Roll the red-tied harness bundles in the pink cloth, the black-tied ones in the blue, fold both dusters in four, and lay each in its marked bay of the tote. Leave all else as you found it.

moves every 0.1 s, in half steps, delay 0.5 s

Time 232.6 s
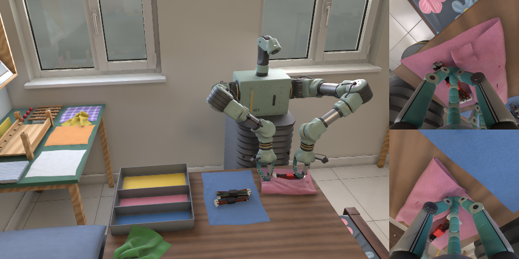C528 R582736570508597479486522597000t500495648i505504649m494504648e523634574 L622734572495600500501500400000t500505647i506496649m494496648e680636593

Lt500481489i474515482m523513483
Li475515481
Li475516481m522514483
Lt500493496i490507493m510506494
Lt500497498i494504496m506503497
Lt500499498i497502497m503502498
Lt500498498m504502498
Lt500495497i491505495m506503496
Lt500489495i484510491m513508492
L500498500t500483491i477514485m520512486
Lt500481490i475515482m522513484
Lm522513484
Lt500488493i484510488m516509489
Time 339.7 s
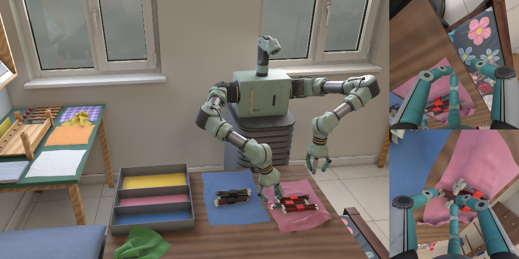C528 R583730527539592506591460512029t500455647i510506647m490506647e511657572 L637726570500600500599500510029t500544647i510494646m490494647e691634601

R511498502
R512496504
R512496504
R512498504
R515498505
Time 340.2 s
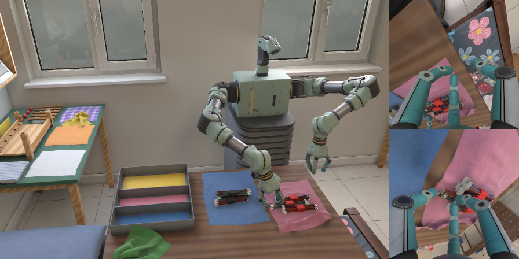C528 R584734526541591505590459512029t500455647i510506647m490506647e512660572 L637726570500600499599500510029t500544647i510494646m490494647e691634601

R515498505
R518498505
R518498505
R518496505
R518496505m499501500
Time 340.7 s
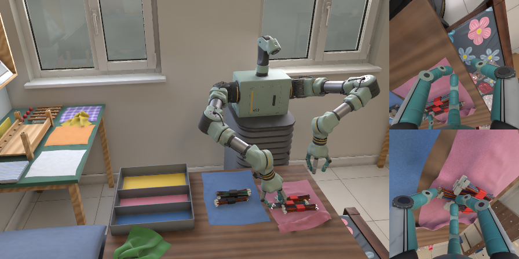C528 R586734526541591505591459512029t500455647i510506647m490506647e514660571 L637726570500600499599500510029t500544647i510494646m490494647e691634601

R519496504
R518498505
R515498505
R509498503m501500500
Rm501499500
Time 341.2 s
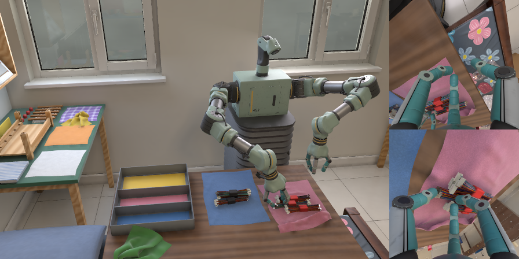C528 R590734527541591505591459512029t500455647i510506647m490506647e516660571 L637726570500600500599500510029t500544647i510494646m490494647e691634601

hold
hold
R495496503
R488492503 L497498502500498500500
R478478502499500503500 L485502502
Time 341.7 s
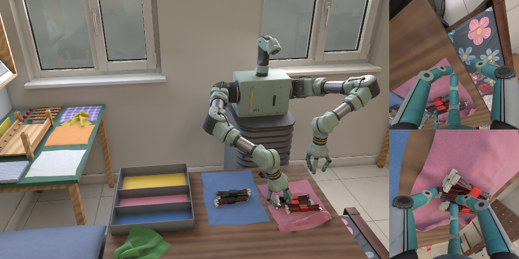C528 R593734527541591505591459512029t500455647i510506647m490506647e519660570 L637726570500600500599500510029t500544647i510494646m490494647e691634601

R469460503499500506500 L472508501500496500500
R466454517498500515500 L461516502500494500500
R467458538498500523500 L453520501
R469476574496500531500 L454520503500494500500
R473492605495500537500 L457516504
R477508624495500537500 L463514505500496500500
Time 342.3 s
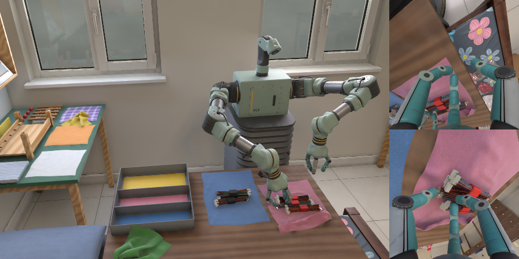C528 R590731527539592505591461512029t500455647i510506647m490506647e517658571 L634727570500600500599500512029t500545647i510494646m490494647e690634600

R482516628497498535500e519442507 L464516504501496502500
R487526625498498530500 L467518504499496503500
R492532617497496525500 L469522503499496503500
R496534598497496521500 L475522502
R499530577499496517500 L479518501499498503500
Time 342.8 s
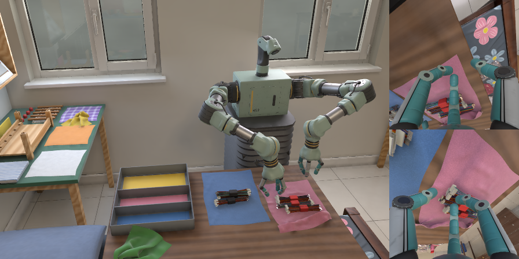C528 R584728540522598502597478512029t500455647i510506647m490506647e514646573 L627730570500600500599500515029t500545647i510494646m490494647e684638595

R500520548 L488512503e490512492
Le495504496
hold
hold
hold
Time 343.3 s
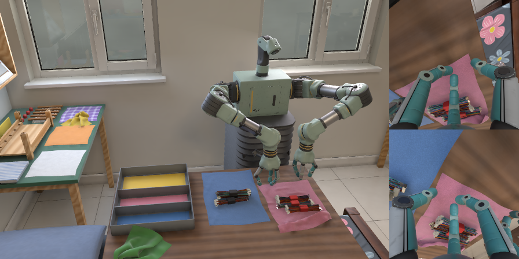C528 R582734561505600500599495515029t500455647i510506647m490506647e519639573 L621734570499600500599501517029t500545647i510494646m490494647e680641592

hold
hold
hold
R502498503
hold
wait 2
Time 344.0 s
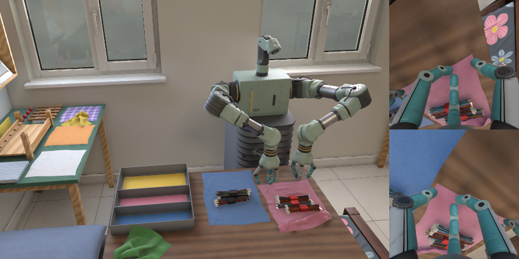C528 R582735564502600501599498515029t500455647i510506647m490506647e521640573 L621735571498600500598502517029t500545647i510494646m490494647e679641592

hold
R501500502 L498500501
R501504502 L498504501
R503508501 L497508499
R504512500 L497512499
R504516500 L496516498
R504516500 L496516498
R503514498 L496514498
R503510498 L497510499
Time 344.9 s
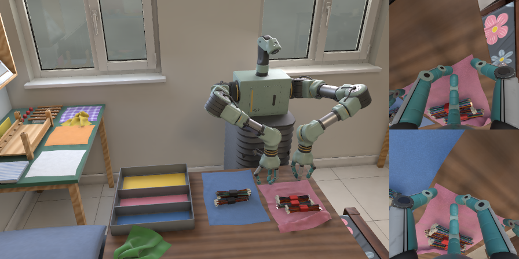C528 R582736564502600501599498515029t500455647i510506647m490506647e522640573 L620736570498600500598502517029t500545647i510494646m490494647e679642591

L498506501
hold
hold
Lt500490500
Lt500495503
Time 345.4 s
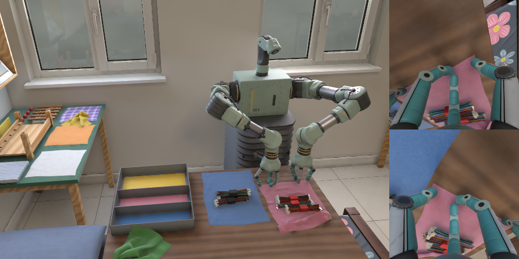C528 R583739564502600501599498515029t500455647i510506647m490506647e523643572 L620739570498600500599502517029t500545647i510494646m490494647e678644590

Lt500494502
Lt500494502
Lt500491501
Lt500491501
Lt500490500
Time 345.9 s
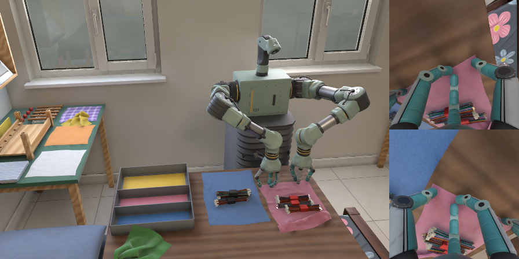C528 R583739564502600501599498515029t500455647i510506647m490506647e523643572 L620739570499600500599501517027t500542647i510494646m490494647e677644590

Lt500489499
Lt500489499
Lt500489498
Lt500489498
Lt500489498
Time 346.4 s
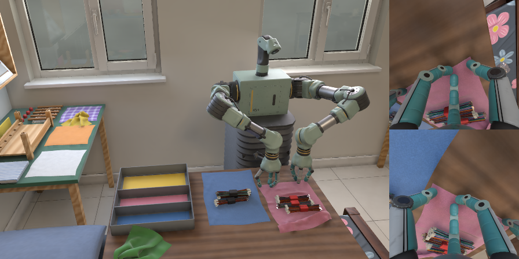C528 R583739564502600501599498515029t500455647i510505647m490506647e523643572 L620739570499600500598501517022t500534650i510494646m490494647e677644590

Lt500490498
R499502503 Lt500490498
Lt500489497
Lt500491496
hold
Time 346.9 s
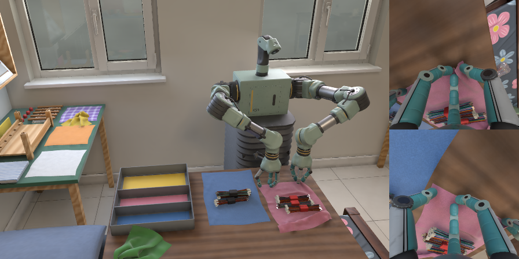C528 R583739563502600501599498515029t500455647i510505647m490506647e523643572 L620739570499600500599501517011t500517647i510494646m490494647e677644590

Rt500509501 Lt500494497
Rt500506502
Rt500506502
Rt500507502
Rt500507502
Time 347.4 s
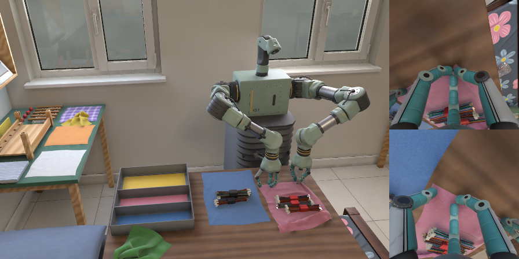C528 R583739563502600501599498515029t500455646i510505647m490506647e523643572 L620739570498600500599502517004t500506645i510493646m491493646e678644590

Rt500509501
Rt500510500
Rt500511499
Rt500511499
Rt500511499
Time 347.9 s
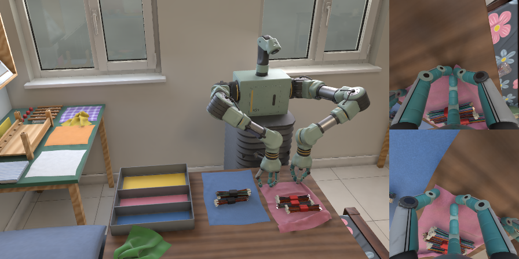C528 R583739563501600500599499515024t500463650i510506647m490506647e524642572 L620739570498600500599502517004t500506645i510493646m491492646e678644590

Rt500511499
Rt500511498
Rt500511498
Rt500511497
Rt500511497
